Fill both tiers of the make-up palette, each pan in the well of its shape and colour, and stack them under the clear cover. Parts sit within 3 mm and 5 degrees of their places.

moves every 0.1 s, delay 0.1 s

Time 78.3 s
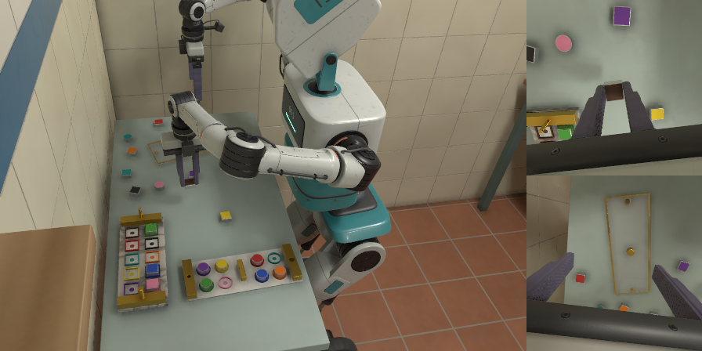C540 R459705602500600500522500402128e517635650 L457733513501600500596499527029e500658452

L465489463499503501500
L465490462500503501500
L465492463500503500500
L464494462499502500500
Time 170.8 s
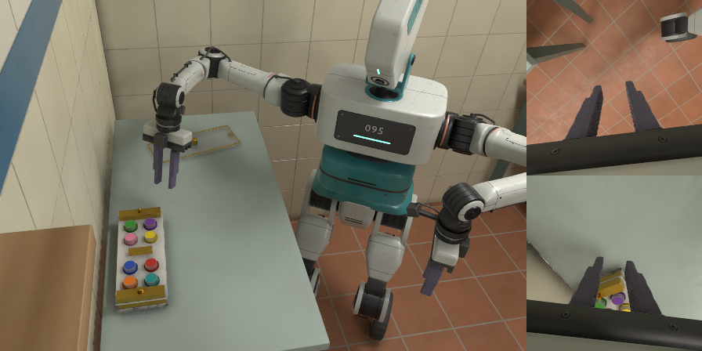C540 R445733516492597477594500466036e475678602 L610727424500600500536500593038e681656449

R505504538499481500500
R506504538499481500500
R506504538499481500500e525504525
R505504538500481500500e524508523
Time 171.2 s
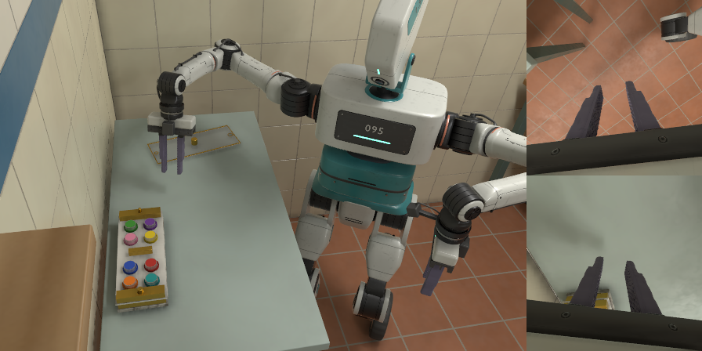C540 R448734533499597474600500494036e487679615 L610727424500600500536500593038e681656449

R505504538500481500500
R506504538499481500500
R506505538499481500500
R506505539500481500500
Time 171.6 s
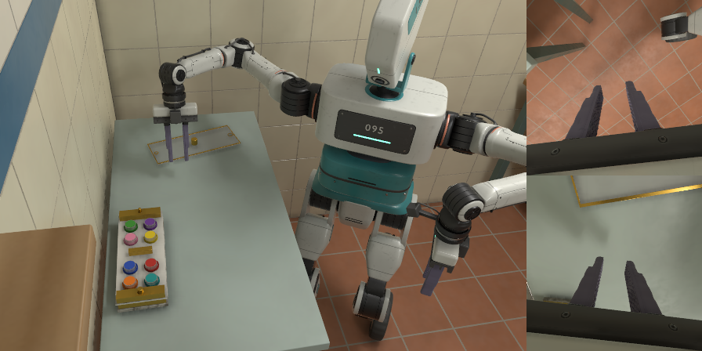C540 R451736550506596473597500523036e497681622 L610727424500600500536500593038e681656449

R505504539500481500500
R505504538499481499500e516506509
R506505539499480499500e514507507
R506505539500480500500e513506506
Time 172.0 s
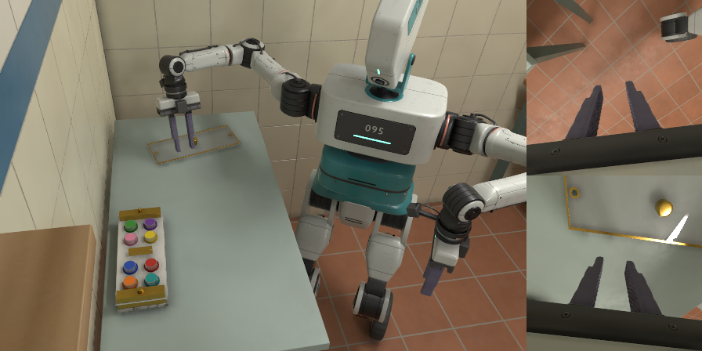C540 R453738567514596474587500550036e505684626 L610727424500600500536500593038e681656449

R506505539500481500500
R505506538500482499500
R504505533500484499500
R504504527500487500500e506493503
